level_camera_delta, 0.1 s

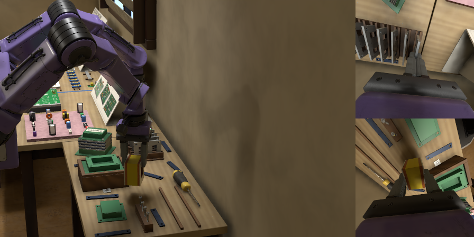R -117 705 1535, -1 100 0, -99 -1 13, 47. L -147 721 1993, 0 100 -1, -28 1 96, 5. Base. Camera 1591, 1 35 94, 100 -2 0

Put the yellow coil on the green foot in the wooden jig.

R457464541499556499490 L485467474471500492495 B500500500
